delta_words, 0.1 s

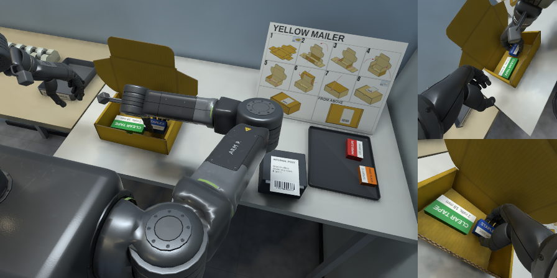R -157 668 611, 0 100 0, 19 0 98, 35, tips 15 22 124, 21 72 125, 4 72 125, -12 71 122, -28 70 109. L -379 555 596, 0 100 0, -70 0 -71, 31, tips 14 -24 124, 21 -69 125, 4 -69 125, -12 -70 122, -28 -73 109. Base. Camera 712, 2 77 64, 100 -3 0

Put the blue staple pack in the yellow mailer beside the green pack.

R down 19 near 1 tipaway 0 close 15t500514497i500493499m500498500r500497499l500500500 L right 0 tipaway 0 open 1t500500500i500501500l500500500 B500500500
